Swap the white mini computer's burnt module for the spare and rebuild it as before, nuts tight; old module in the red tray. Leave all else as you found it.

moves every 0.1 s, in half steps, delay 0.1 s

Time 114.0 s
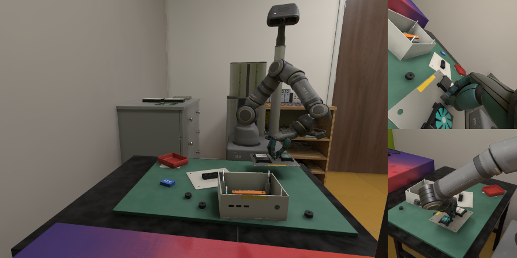C512 R579568438478597504404477514000t513537604i520546605m506546605e604483498

R505564510
R500544504t509544464m497474480
R498524502500502500500
hold
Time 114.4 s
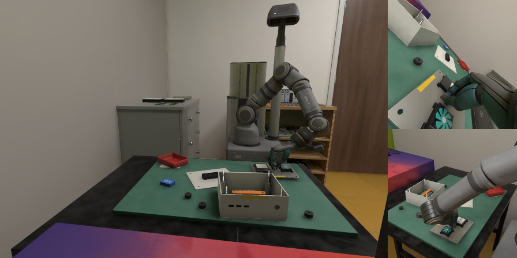C512 R580577439478597504404477515000t513537604i520546605m505546605e608487495

hold
hold
R498500500t506536476i495479488m498480486
R498502498t502514494i498492497m499492496
Rt500499500i500501500m500501500
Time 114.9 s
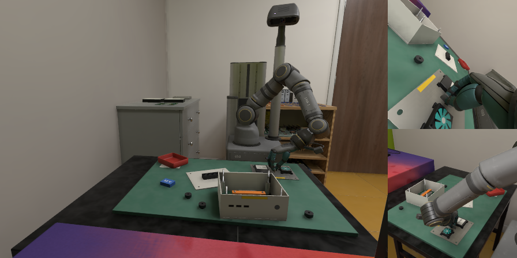C512 R580578439478597504404477516000t512536604i520546605m505546605e608487495

Rt500499500
R500500500t501499500i500502500m500502500
R500498500t501499500i500502500m500502500
R500492500t501494500i500505500m500505500
